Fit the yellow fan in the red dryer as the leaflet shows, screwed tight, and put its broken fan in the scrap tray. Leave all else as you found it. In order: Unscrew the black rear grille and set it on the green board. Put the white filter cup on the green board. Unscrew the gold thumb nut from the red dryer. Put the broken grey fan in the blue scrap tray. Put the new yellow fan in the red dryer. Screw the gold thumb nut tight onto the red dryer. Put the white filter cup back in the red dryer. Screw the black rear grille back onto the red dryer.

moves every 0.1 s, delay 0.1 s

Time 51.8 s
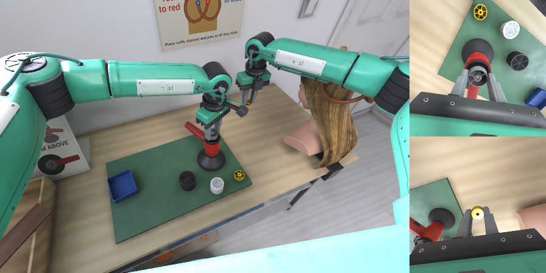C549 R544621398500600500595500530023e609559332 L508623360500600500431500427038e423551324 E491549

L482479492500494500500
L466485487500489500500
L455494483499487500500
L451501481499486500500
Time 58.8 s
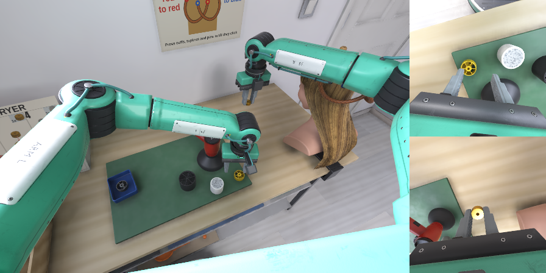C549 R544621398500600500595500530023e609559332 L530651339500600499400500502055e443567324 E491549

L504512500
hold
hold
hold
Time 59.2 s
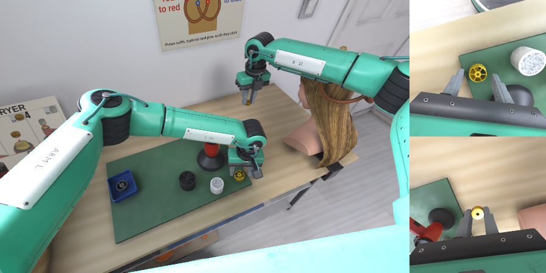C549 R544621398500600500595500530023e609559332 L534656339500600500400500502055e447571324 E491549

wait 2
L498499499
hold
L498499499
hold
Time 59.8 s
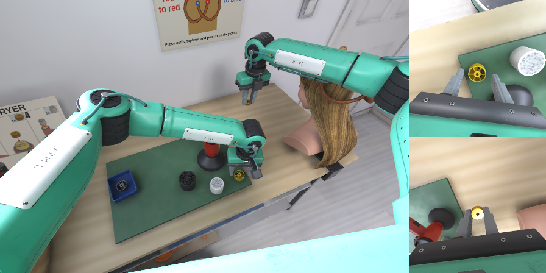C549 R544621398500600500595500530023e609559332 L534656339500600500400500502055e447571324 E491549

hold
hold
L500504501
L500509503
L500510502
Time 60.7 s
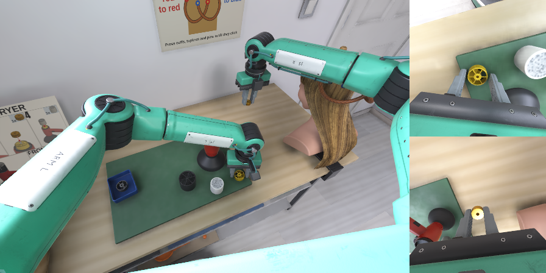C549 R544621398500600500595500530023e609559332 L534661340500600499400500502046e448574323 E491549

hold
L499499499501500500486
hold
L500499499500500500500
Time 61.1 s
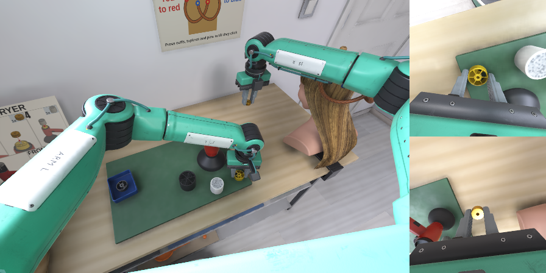C549 R544621398500600500595500530023e609559332 L534662340500600500400500502038e448574323 E491549

hold
L499499499500500500494
L499499499
L499493499
L499483499
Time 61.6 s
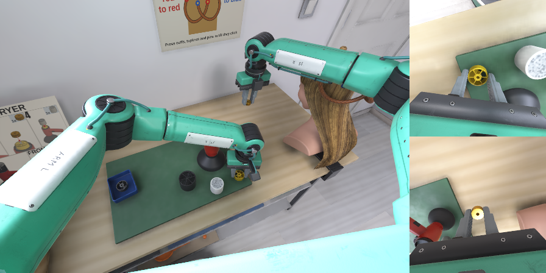C549 R544621398500600500595500530023e609559332 L534662340500600500400500502038e448574323 E491549

L498471500e497482503
L497462500
L496454502
L494450504
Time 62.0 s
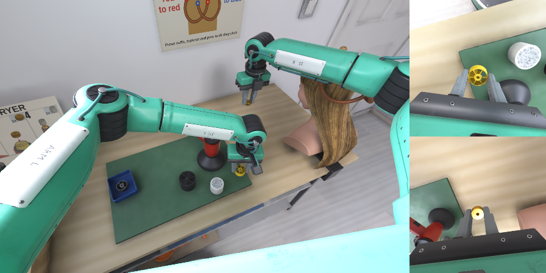C549 R544621398500600500595500530023e609559332 L533651341500600500400500502038e446567324 E491549

L490448507
L486449509
L481451512
L477455515
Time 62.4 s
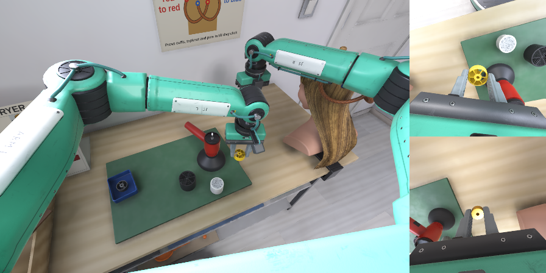C549 R544621398500600500595500530023e609559332 L529629344500600500400500502038e440554325 E491549

L471461520
L466471523
L465485524
L469503521
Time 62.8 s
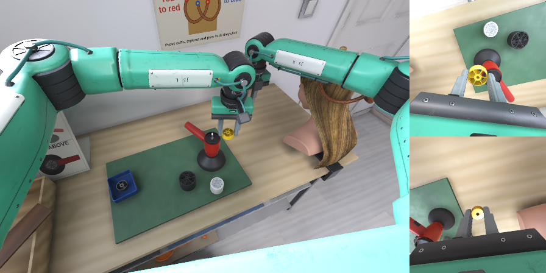C549 R544621398500600500595500530023e609559332 L517612353500600500400500502038e429546324 E491549

L478515515
L488518507
L496513501
L499505499
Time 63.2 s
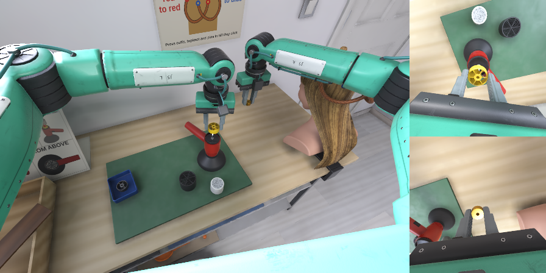C549 R544621398500600500595500530023e609559332 L508617359500600500400500502038e423548323 E491549

hold
hold
L499500499
L498501500
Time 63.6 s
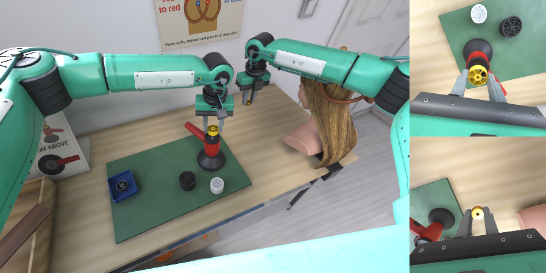C549 R544621398500600500595500530023e609559332 L508618360500600500400500502038e423549324 E491549

L498502500
L499503499
L499504499
L499504499
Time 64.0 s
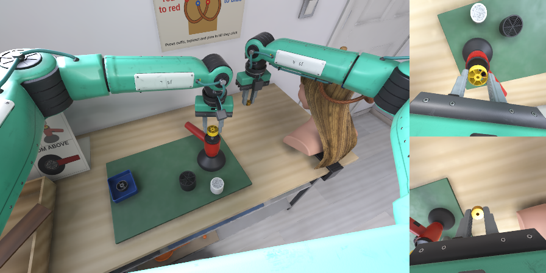C549 R544621398500600500595500530023e609559332 L508620360500600500400500502038e423550324 E491549

L499504498
L499505498
L499505499
L500504499
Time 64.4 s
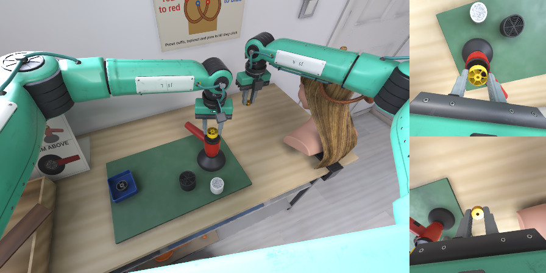C549 R544621398500600500595500530023e609559332 L508622360500600500400500502038e423551324 E491549

L500504499
L499504499
L499505499
L499505499
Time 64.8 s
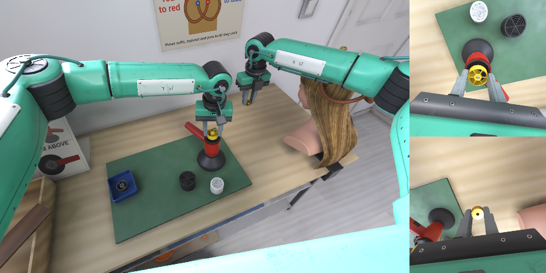C549 R544621398500600500595500530023e609559332 L508624360500600500400500502038e423552324 E491549

L499504499
L499504498
L499503498
hold
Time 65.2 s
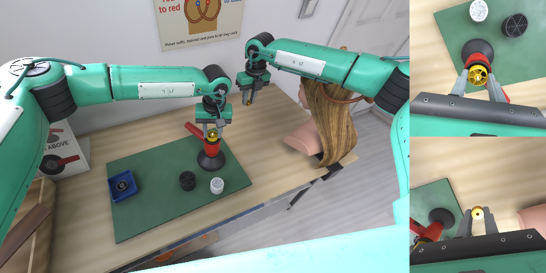C549 R544621398500600500595500530023e609559332 L508627360500600500400500502038e423554324 E491549

hold
L499499499500500500517
hold
hold
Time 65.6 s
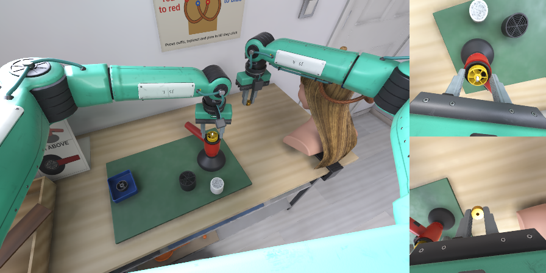C549 R544621398500600500595500530023e609559332 L508627360500600500400500502055e423554324 E491549

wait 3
L500497499
L500488499
L498478500499498499500
L488476507493490499500
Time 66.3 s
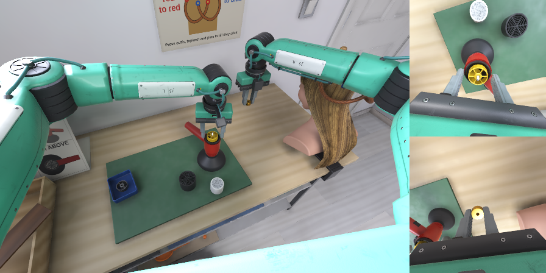C549 R544621398500600500595500530023e609559332 L508625360500600500400500502055e423553324 E491549

L478479516487482499505
L470488523483477497500
L467498527481474495500
L466505529481473494500
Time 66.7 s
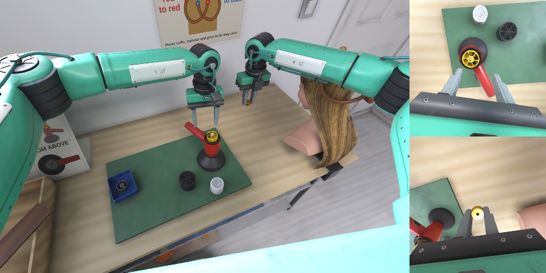C549 R544621398500600500595500530023e609559332 L500617366504599484402501478060e420553323 E491549

L467508528483474493500
L470511526485476491500
L476515522487479491500
L486517514490482492500
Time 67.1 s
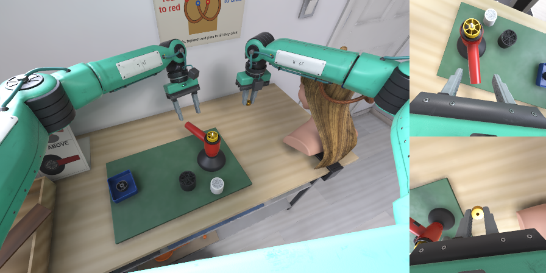C549 R544621398500600500595500530023e609559332 L486620379526589464418500443060e418562323 E491549

L495516506494486494500
L498510501497493497500
L499503499499498499500
hold
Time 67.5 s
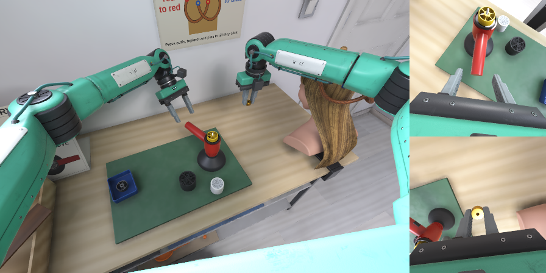C550 R544621398500600500595500530023e610559332 L483627384541582460431500427060e418570322 E491549

hold
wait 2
L499498498
hold
hold
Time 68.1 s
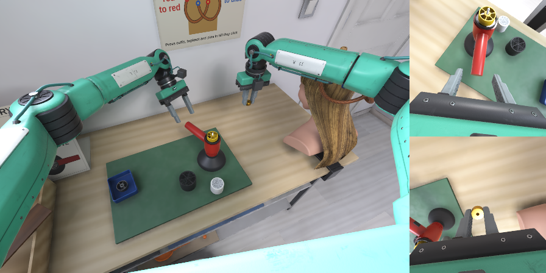C549 R544621398500600500595500530023e609559332 L483627384541582460431500427060e418570322 E491549

L499499498
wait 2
R492496491500495500500 L503505494
R483494482500490500500 L507512491
R475492472501485500500 L510519488
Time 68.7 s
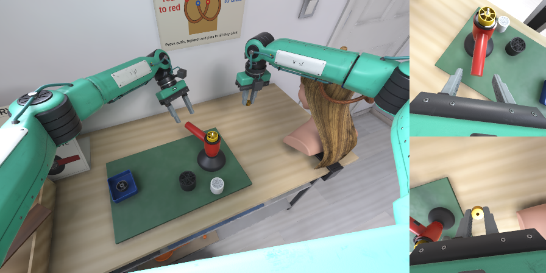C550 R543621397500600500595500532023e609559332 L483628383541582461431500427060e417570322 E491549

R469491466500480500500 L511522487
R464490462500477500500 L511522486
R461491459500476500500 L510519488
R461493458499476500500 L508515491
